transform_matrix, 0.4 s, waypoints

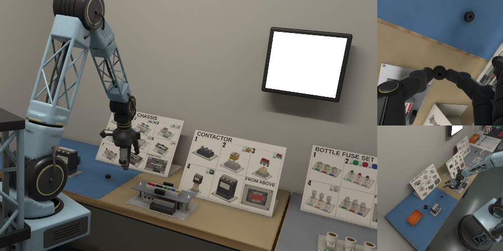R 564 194 127, 24 11 -97, 73 63 25, 18, tips 0 -23 175, 30 98 175, 0 18 177, -30 98 175. Base. Camera -431 -973 680, 74 63 -23, 66 -74 11
matrix: -0.636 0.734 0.237 0.564 0.768 0.631 0.108 0.194 -0.070 0.251 -0.965 0.127; gripper: 0.018; thumb: 0.000 -0.023 0.175; index: 0.030 0.098 0.175; middle: 0.000 0.018 0.177; ring: -0.030 0.098 0.175
base: 0.000 0.000 0.000

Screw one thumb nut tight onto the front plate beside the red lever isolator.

matrix: -0.830 0.545 0.114 0.564 0.553 0.832 0.046 0.137 -0.069 0.101 -0.992 0.124; gripper: 0.003; thumb: 0.000 0.011 0.158; index: 0.030 0.098 0.176; middle: 0.000 -0.029 0.147; ring: -0.030 0.098 0.176
